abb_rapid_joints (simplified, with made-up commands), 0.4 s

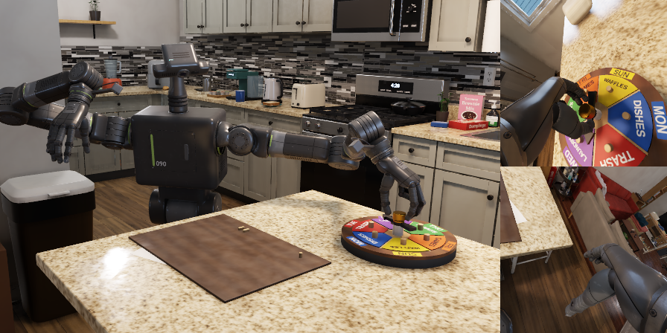R joints 122 48 -76 123 -93 99 -106, 410 -155 193, 0 0 -100, 100 0 0, 96, tips 15 -12 123, 21 106 124, 4 106 125, -13 107 122, -28 104 102. L joints 10 85 21 86 51 -93 51, 388 693 87, -1 0 -100, -41 -91 0, 38, tips 15 -21 124, 24 -73 125, 6 -74 125, -10 -41 61, -22 -39 55. Torso joints 225. Base. Camera 1620 566 484, -95 -19 -23, -20 98 1
T_ROB_R: MoveAbsJ [121.7,47.8,-76.2,122.6,-93.4,98.8,-106.4], v10, fine, tool0;
T_ROB_R: g_MoveTo 96.0;
T_ROB_R: Set_thumb [14.9,-12.0,123.1];
T_ROB_R: Set_index [21.1,105.6,124.2];
T_ROB_R: Set_middle [3.9,106.3,125.3];
T_ROB_R: Set_ring [-12.6,106.7,121.6];
T_ROB_R: Set_little [-28.1,104.4,102.2];
T_ROB_L: MoveAbsJ [9.9,84.6,21.0,86.0,50.8,-93.1,51.2], v10, fine, tool0;
T_ROB_L: g_MoveTo 37.7;
T_ROB_L: Set_thumb [14.7,-20.6,124.2];
T_ROB_L: Set_index [23.5,-73.2,125.5];
T_ROB_L: Set_middle [5.7,-73.5,125.2];
T_ROB_L: Set_ring [-10.0,-41.0,61.0];
T_ROB_L: Set_little [-21.6,-39.1,55.3];
Set_torso [225.1];
Set_base [0.0,0.0,0.0];

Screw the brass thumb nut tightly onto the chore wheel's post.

T_ROB_L: MoveAbsJ [-18.0,114.9,12.0,73.1,79.5,-91.6,101.9], v400, fine, tool0;
T_ROB_L: g_MoveTo 31.8;
T_ROB_L: Set_thumb [14.8,-24.5,124.2];
T_ROB_L: Set_index [23.5,-68.1,125.6];
T_ROB_L: Set_middle [6.5,-69.5,125.2];
T_ROB_L: Set_ring [-10.0,-40.0,66.5];
T_ROB_L: Set_little [-21.2,-38.8,59.2];
Set_base [0.1,0.1,0.0];
